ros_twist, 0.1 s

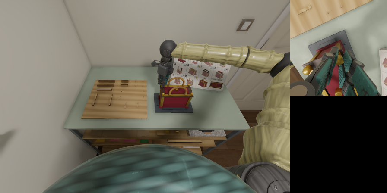R 660 -224 180, 1 1 -100, 64 -77 0, 14. Base. Head -10 51. Camera 125 -14 725, 62 -11 -78, -17 -99 0

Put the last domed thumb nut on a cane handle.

twist: {linear: {x: 0.000, y: -0.002, z: -0.023}, angular: {x: 0.00, y: 0.00, z: 0.00}}
gripper: {position: 0.000}
cmd_vel: {linear: {x: 0.000, y: 0.000}, angular: {z: 0.00}}
head: {pan: 0.00, tilt: 0.00}
